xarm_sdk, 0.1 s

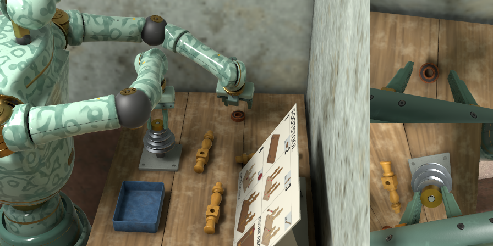R 402 102 893, 0 0 -100, -100 -5 0, 36. L 634 312 820, 8 49 -87, 98 -17 -1, 66. Base. Camera 659 -1313 1992, -10 79 -61, 100 8 -5
right.set_servo_cartesian([401.5, 101.6, 893.3, -179.8, 0.2, -87.3])
right.set_gripper_position(280)
left.set_servo_cartesian([634.0, 312.1, 820.1, -179.5, -29.9, 79.7])
left.set_gripper_position(511)
base.move(0.0, 0.0, 0.0)

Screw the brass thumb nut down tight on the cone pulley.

right.set_servo_cartesian([401.6, 101.6, 893.7, -179.9, 0.2, -75.9])
right.set_gripper_position(365)
left.set_servo_cartesian([633.9, 311.9, 820.1, -179.5, -29.9, 79.9])
base.move(-0.1, 0.0, 0.0)
